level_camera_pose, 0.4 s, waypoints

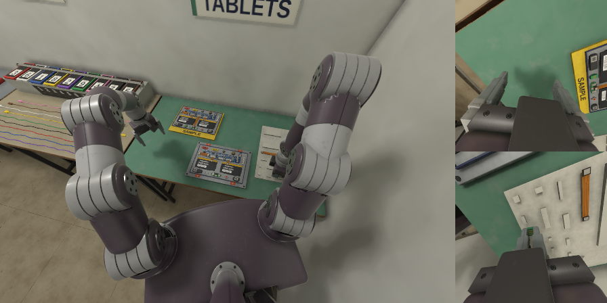R 219 681 302, 1 100 1, 36 -1 93, 11. L -363 634 472, 0 100 1, 75 -1 67, 94. Base. Camera 721, 0 85 52, 100 0 0
R555670325501600501536499593011 L409659368500600501575499567094 B500500500

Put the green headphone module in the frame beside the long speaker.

R532666327501600500571499571007
